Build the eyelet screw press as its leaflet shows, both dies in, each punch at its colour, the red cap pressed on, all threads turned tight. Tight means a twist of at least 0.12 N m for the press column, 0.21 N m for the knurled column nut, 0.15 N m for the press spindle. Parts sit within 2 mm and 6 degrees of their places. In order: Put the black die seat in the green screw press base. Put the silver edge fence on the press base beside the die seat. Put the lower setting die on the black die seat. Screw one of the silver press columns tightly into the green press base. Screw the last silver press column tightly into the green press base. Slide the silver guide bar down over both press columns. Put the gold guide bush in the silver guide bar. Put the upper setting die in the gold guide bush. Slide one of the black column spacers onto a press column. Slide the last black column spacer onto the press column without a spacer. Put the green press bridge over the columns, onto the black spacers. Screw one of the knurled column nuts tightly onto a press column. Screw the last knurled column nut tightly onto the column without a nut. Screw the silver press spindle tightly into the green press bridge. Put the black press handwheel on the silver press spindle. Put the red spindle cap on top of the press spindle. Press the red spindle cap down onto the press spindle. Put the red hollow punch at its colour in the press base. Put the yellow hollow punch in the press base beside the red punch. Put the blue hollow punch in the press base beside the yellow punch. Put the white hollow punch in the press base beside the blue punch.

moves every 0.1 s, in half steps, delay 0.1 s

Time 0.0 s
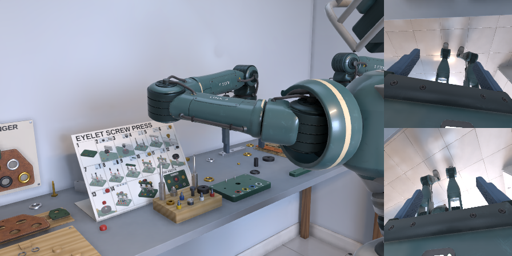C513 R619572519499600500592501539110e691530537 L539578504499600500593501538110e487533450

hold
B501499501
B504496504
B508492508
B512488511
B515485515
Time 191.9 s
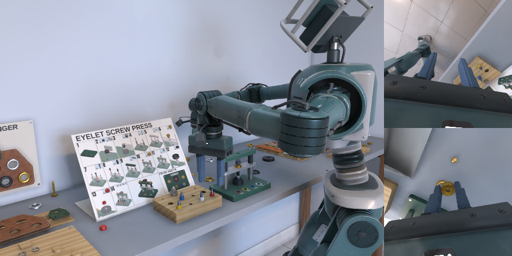C513 R510613601499600499502501600027e573556642 L512593473500600500416500554046e552543410

R532466437500464500500
R533466436500464500500
R534466434500464500500
R536464433499462499500
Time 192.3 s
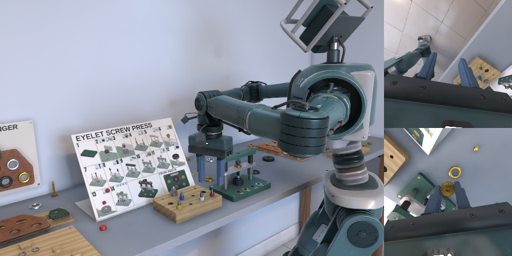C513 R519604585499600499471501596027e571553641 L512593473500600500416500554046e552543410

R537464431499464499500
R538466427500466500500
R537470428500468500500
R535478430500470500500
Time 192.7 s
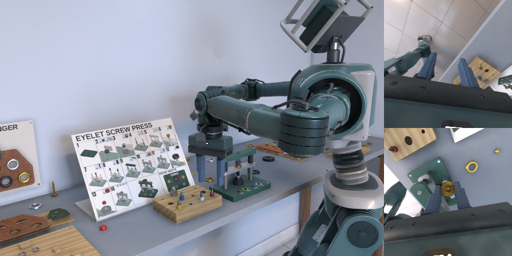C513 R527597570499600499447500585027e566550636 L512593473500600500416500554046e552543410

R532488440500476500500
R527494452499482499500
R514498472
R505500491500498500500
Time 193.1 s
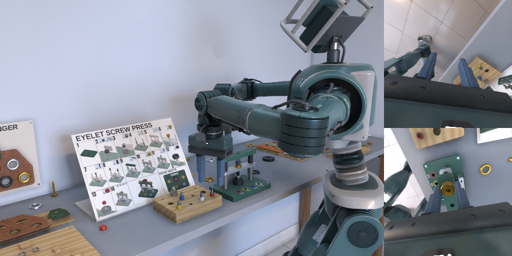C513 R532596562500600499438501579027e562550630 L512593473500600500416500554046e552543410

hold
R500500500
hold
R499504501
R499510501
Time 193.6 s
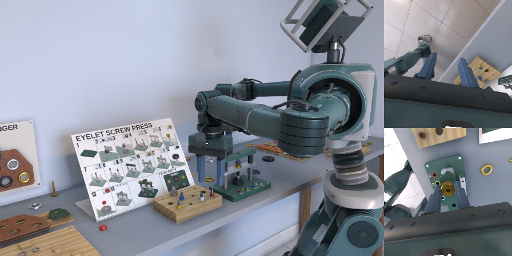C513 R532597562499600499438500579027e562550630 L512593473500600500416500554046e552543410

R500512500
R500512500
R500512500
R500510500
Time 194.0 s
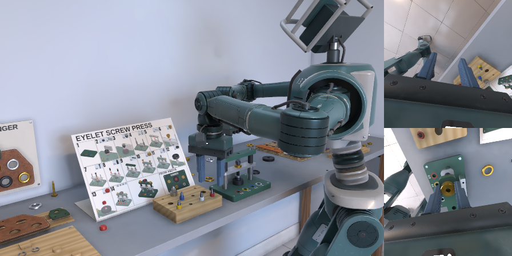C513 R532599562499600499438500579027e562551630 L512593473500600500416500554046e552543410

R500506500
hold
R500500500
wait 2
R500500500500530500500
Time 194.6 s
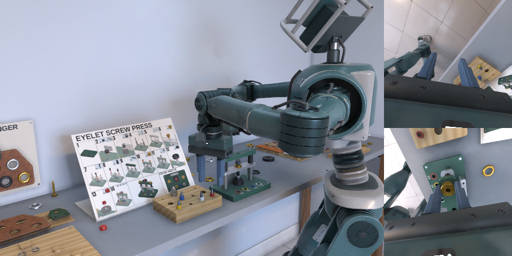C513 R532600562499600499438500579027e562552630 L512593473500600500416500554046e552543410

R500500500500574500500
R500500500500598500500
R500500500500602500500
R500500500500604500500
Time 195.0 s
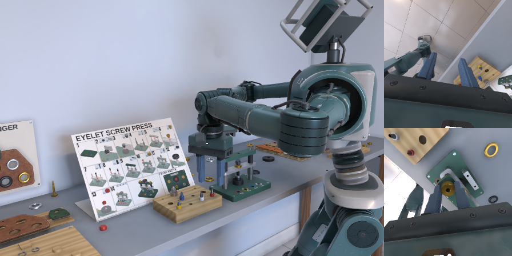C513 R532600562500600499508501600027e562553630 L512593473500600500416500554046e552543410

R500500500500604500500
R500500500500604500500
R501500499500604500500
R501502499500604500500
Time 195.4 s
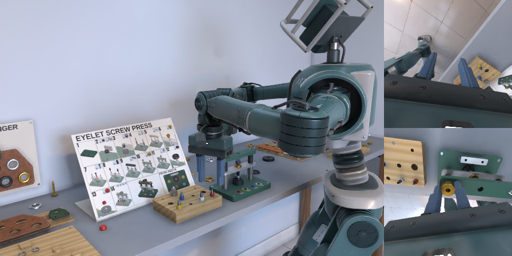C513 R532600562500600499569501572027e562555630 L512593473500600500416500554046e552543410

R501502499500604500500
R501502499500604500500
R501502499500604500500
R501502499500604500500
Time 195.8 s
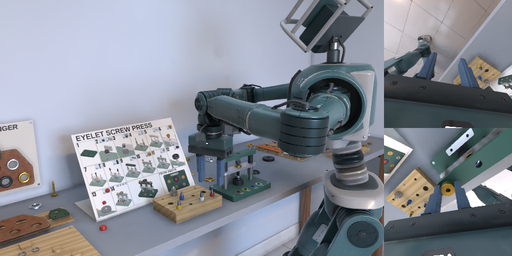C513 R532600562499600499600501492027e562557630 L512593473500600500416500554046e552543410

R501502499501602499500
R501502499501602499500
R501502499500604500500
R499502499500604500500e497486500
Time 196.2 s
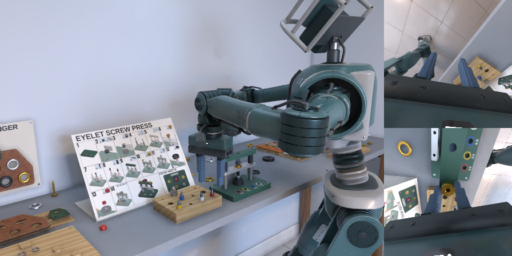C513 R532600562499600499572500431027e563559629 L512593473500600500416500554046e552543410

R499502499500604500500
R500502500500604500500
R500502500500604500500
R500502500500604500500
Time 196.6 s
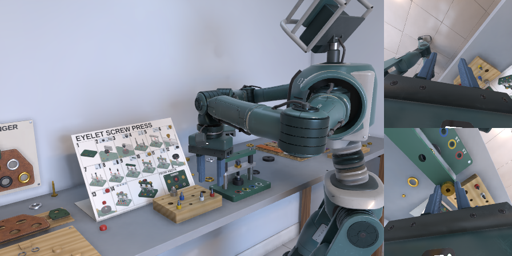C513 R532600562500600499493499400027e563558630 L512593473500600500416500554046e552543410

R500502500501604501500
R500502500503604500500e498504496
R500502500501604499500e497480503
R500502500500602500500
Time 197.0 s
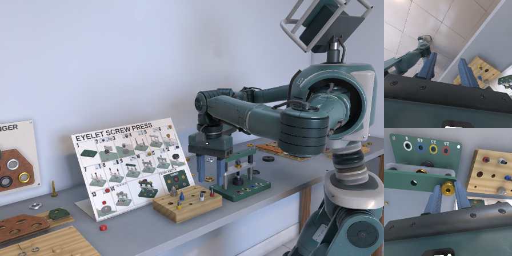C513 R532600562500600499424499435027e562558630 L512593473500600500416500554046e552543410

R500502500500604500500
R500502500501604499500
R500502500501602499500e498504496
R500502500500572500500
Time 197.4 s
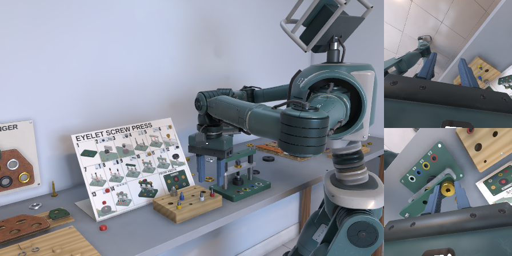C513 R532600562500600499400499497027e563558629 L512593473500600500416500554046e552543410

R500502500500530500500
hold
hold
R500502500500454500510
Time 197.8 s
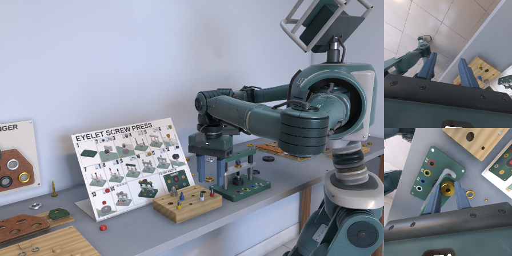C513 R532600562499600499400499507027e563558629 L512593473500600500416500554046e552543410

R500502500500408500509
R500502500500390500500
R500500500500390500500
R500498500500392500500
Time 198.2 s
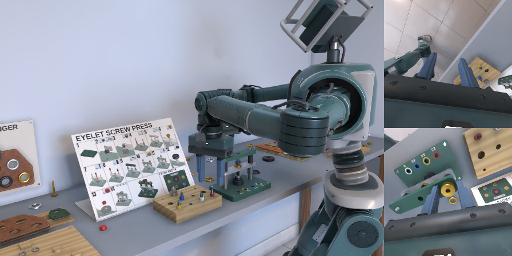C513 R532601562500600499426499432036e562556630 L512593473500600500416500554046e552543410

R500498500500392500500
R500500500500392500500
R500500500500390500500
R500500500500392500500
